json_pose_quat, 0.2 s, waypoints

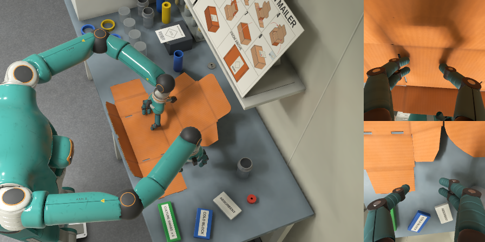R 598 -42 85, 6 6 -100, 97 25 8, 59, tips 0 -39 145, 12 38 147, -12 38 147. L 475 215 21, -26 -2 -96, 22 -97 -4, 60, tips 0 39 146, 12 -38 146, -12 -38 146. Base. Camera 394 -814 1662, 11 52 -85, 99 -14 4
{"right": {"position": [0.598, -0.042, 0.085], "rotation": [0.006, 0.612, 0.790, 0.044], "gripper": 0.059, "thumb": [0.000, -0.039, 0.145], "index": [0.012, 0.038, 0.147], "middle": [-0.012, 0.038, 0.147]}, "left": {"position": [0.475, 0.215, 0.021], "rotation": [0.004, -0.985, -0.112, 0.133], "gripper": 0.060, "thumb": [0.000, 0.039, 0.146], "index": [0.012, -0.038, 0.146], "middle": [-0.012, -0.038, 0.146]}, "base": [0.000, 0.000, 0.000]}

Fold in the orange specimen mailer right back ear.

{"right": {"position": [0.600, -0.041, 0.078], "rotation": [0.007, 0.612, 0.790, 0.043], "gripper": 0.060}, "left": {"position": [0.474, 0.216, 0.009], "rotation": [0.007, -0.985, -0.108, 0.138], "thumb": [0.000, 0.041, 0.147], "index": [0.012, -0.034, 0.148], "middle": [-0.012, -0.037, 0.146]}}
